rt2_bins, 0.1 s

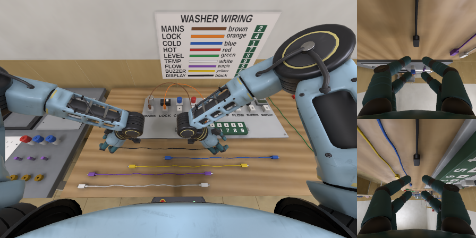R 343 -189 71, -1 -73 -68, 100 -1 0, 20, tips 19 -18 131, 19 18 131, -19 18 131, -19 -18 131. L 352 312 72, 2 73 -68, -100 3 0, 20, tips 18 18 131, 19 -18 131, -19 -18 131, -19 18 131. Base. Camera 126 1 561, 58 0 -81, -1 -100 0

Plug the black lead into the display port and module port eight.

0 128 128 121 128 128 128 210 128 128 128 128 128 128 128 128 128 128 128 128 128 128 121 127 128 129 210 128 128 128 128 128 128 128 128 128 128 128 128 128 128 128
